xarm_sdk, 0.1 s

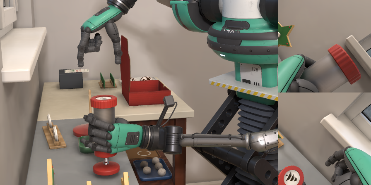R 468 -107 284, 0 0 -100, 98 -20 0, 55, tips 15 -1 124, 15 94 125, 6 44 74, -10 40 66, -22 39 60. L 507 -102 135, 53 -83 18, -83 -55 -10, 4, tips 22 -26 126, 24 -56 122, 6 -36 102, -9 -34 99, -28 -75 110. Camera 967 813 453, -54 -81 -24, -83 56 -1
right.set_servo_cartesian([468.2, -107.0, 283.6, -180.0, 0.1, 78.4])
right.set_gripper_position(487)
right.move_thumb(14.8, -1.2, 124.5)
right.move_index(14.8, 94.2, 125.4)
right.move_middle(6.3, 43.6, 74.4)
right.move_ring(-10.0, 39.9, 65.7)
right.move_little(-21.5, 38.7, 59.8)
left.set_servo_cartesian([507.4, -101.7, 135.4, -29.6, -78.1, 152.4])
left.set_gripper_position(38)
left.move_thumb(22.1, -26.3, 125.5)
left.move_index(24.4, -55.6, 121.8)
left.move_middle(6.0, -35.6, 101.8)
left.move_ring(-9.5, -34.0, 99.0)
left.move_little(-28.0, -75.2, 109.6)

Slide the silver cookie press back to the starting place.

right.set_servo_cartesian([450.2, -146.8, 289.4, -179.5, -0.1, 87.9])
right.set_gripper_position(489)
right.move_thumb(14.8, -0.9, 124.5)
right.move_middle(6.3, 43.6, 74.5)
right.move_little(-21.3, 38.7, 59.8)
left.set_servo_cartesian([503.8, -122.8, 133.2, -30.6, -78.4, 153.5])
left.set_gripper_position(0)
left.move_thumb(21.5, -42.2, 123.0)
left.move_index(22.0, -46.8, 118.6)
left.move_middle(6.9, -31.5, 94.3)
left.move_ring(-8.7, -28.8, 92.0)
left.move_little(-27.8, -75.0, 109.6)
